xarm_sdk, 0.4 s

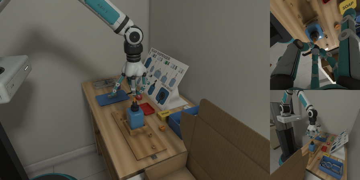R 634 -38 234, 1 0 -100, 29 -96 1, 18, tips 0 -16 146, 97 -31 142, 11 15 146, -10 14 147, -96 -32 142. Camera 473 -716 633, 20 85 -49, 97 -24 -2
arm.set_servo_cartesian([633.6, -37.6, 234.1, 179.7, -0.3, 16.9])
arm.set_gripper_position(98)
arm.move_thumb(0.0, -16.3, 146.0)
arm.move_index(96.8, -31.4, 142.1)
arm.move_middle(10.5, 14.5, 146.3)
arm.move_ring(-9.7, 14.0, 146.7)
arm.move_little(-95.8, -31.5, 142.3)

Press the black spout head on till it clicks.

arm.set_servo_cartesian([631.9, -33.1, 233.6, 180.0, -0.1, 16.9])
arm.set_gripper_position(17)
arm.move_thumb(0.0, 11.9, 125.3)
arm.move_index(100.0, -32.4, 139.8)
arm.move_middle(-4.6, -7.3, 129.3)
arm.move_ring(5.6, -8.8, 129.2)
arm.move_little(-92.9, -30.1, 143.7)
